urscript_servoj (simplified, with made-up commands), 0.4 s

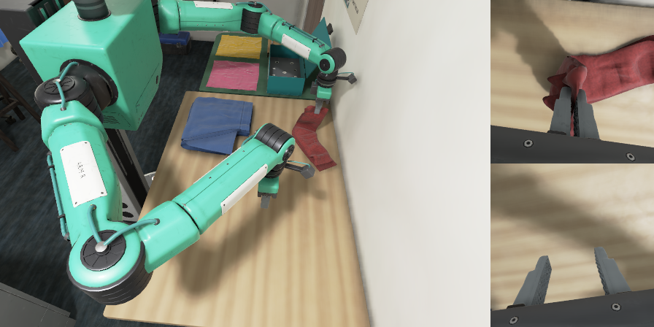R joints 89 57 -91 112 -91 88 -126, 539 -288 170, 0 1 -100, 0 -100 -1, 52. L joints 83 25 -87 68 84 -88 38, 727 164 123, 0 0 -100, -9 -100 0, 5. Torso joints 638. Base. Camera 504 -701 804, -4 63 -77, 100 9 3
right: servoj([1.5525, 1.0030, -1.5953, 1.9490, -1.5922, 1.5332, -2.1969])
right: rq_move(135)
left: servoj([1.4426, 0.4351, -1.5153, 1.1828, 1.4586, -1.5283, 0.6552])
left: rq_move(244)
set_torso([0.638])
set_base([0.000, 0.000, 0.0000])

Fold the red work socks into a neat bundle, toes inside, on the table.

left: servoj([1.4431, 0.3812, -1.5289, 1.1636, 1.4545, -1.5165, 0.8107])
left: rq_move(255)
